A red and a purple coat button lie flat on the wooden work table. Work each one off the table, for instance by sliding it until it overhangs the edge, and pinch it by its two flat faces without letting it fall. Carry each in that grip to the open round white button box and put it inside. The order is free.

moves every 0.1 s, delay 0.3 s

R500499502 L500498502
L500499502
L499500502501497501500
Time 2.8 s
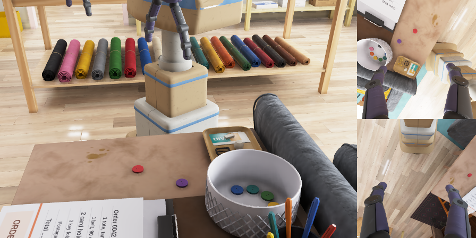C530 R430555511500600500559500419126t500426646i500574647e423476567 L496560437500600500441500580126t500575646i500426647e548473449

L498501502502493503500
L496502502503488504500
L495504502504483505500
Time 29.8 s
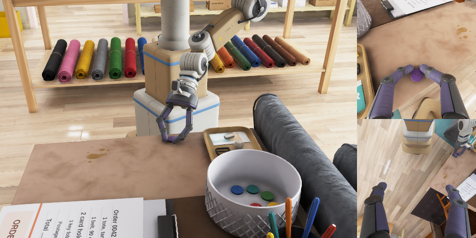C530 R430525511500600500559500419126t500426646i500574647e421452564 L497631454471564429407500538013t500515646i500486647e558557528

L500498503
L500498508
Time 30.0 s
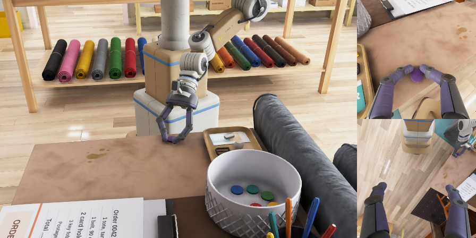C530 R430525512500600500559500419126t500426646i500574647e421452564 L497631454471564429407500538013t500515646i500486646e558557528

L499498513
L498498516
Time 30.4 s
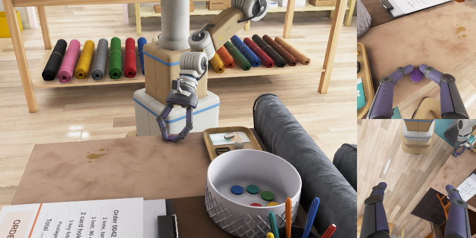C530 R430525511500600500559500419126t500426646i500574647e421452564 L497631456471564429407500538012t500514646i500486646e558557529

L499499506
hold
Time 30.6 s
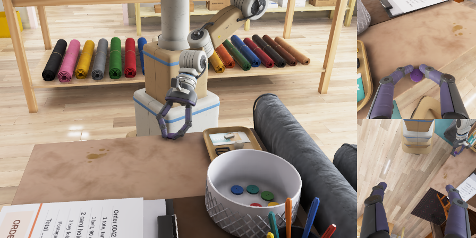C530 R430525512500600500559500419126t500426646i500574647e421452564 L496631459471564429407500538012t500514646i500486646e558556531

L500498501t500505500i500494500
L501497499i500493499
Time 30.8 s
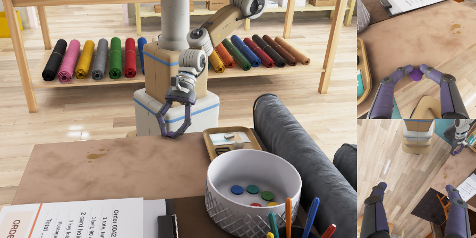C530 R430525512500600500559500419126t500426646i500574647e421452564 L496631461471564429407500538013t500515646i500486647e557555532

L501496498499501499500i500494500
L499495499496505496500i500498500
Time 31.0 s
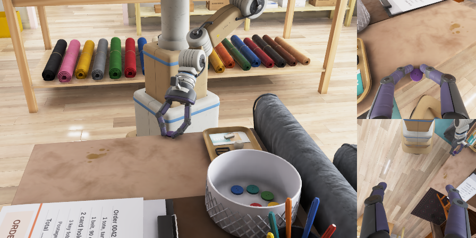C530 R430525512500600500559500419126t500426646i500574647e421452564 L496631461471564429407500538013t500516646i500485647e557555532

L498495502493508492500
L497495505491510489500
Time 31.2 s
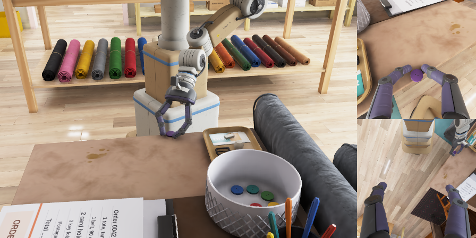C530 R430525512500600500559500419126t500426646i500574647e421452564 L496631461471564429407500538022t500520646i500481646e557555532

L497495506491511488500
L498496507491512488500e503501495
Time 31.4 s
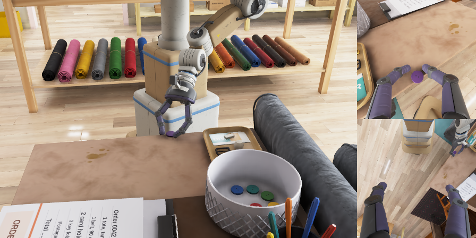C530 R430525512500600500559500419126t500426646i500574647e421452564 L496630460470563428409505542024t500520646i500479647e558555532

L499497508490512488500e504501494
L499498508490512488500e501501496
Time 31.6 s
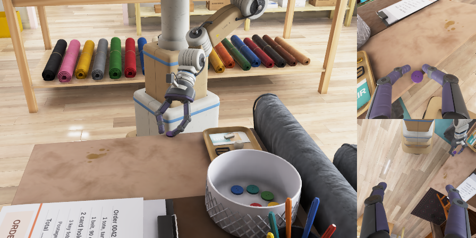C530 R430525512500600500559500419126t500426646i500574647e421452564 L495629461470561426414516548024t500520646i500480647e558555532

L498499508490512488500
L498501507490512488500
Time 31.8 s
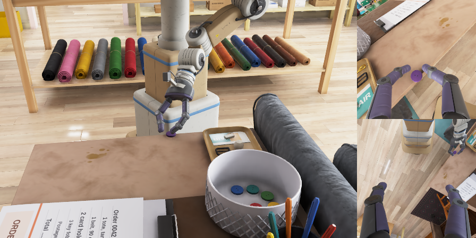C530 R430525512500600500559500419126t500426646i500574647e421452564 L495629463469558425422530555024t500520646i500480647e559556530

L499503506490512488500
L501504504490512488500
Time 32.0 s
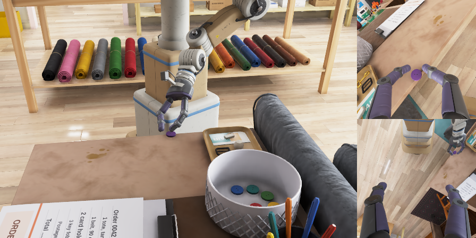C530 R430525512500600500559500419126t500426646i500574647e421452564 L494628464467556424428538558024t500520646i500480647e559556530

L502505502490512488500
L502505501490512488500
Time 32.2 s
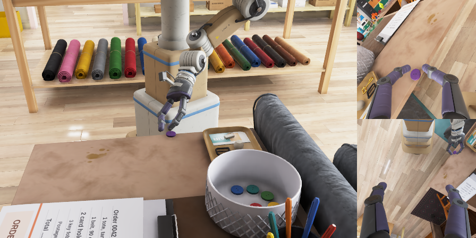C530 R430525512500600500559500419126t500426646i500574647e421452564 L494629465465553423437548561024t500520646i500480647e559556529

L502506502491512488500
L503505502491512488500
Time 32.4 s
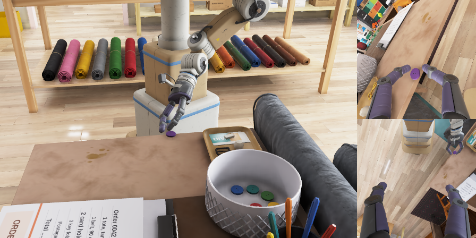C530 R430525512500600500559500419126t500426646i500574647e421452564 L494630466463551422448558562024t500520646i500480647e559556528

L504504502490512488500
L505503502490512488500
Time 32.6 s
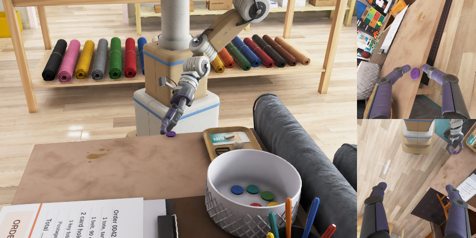C530 R430525512500600500559500419126t500426646i500574647e421452564 L494631466461548422459567562024t500520646i500480647e559557527

L505501502490512488500
L505499502490512488500
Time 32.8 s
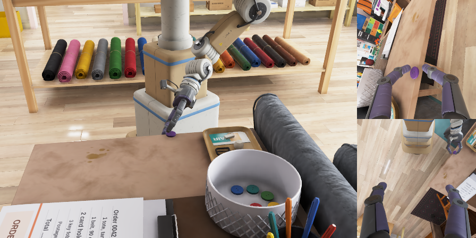C530 R430525512500600500559500419126t500426646i500574647e421452564 L495633466458547422471574560024t500520646i500480647e559557525

L505499502491511488500
L503498501491511489500
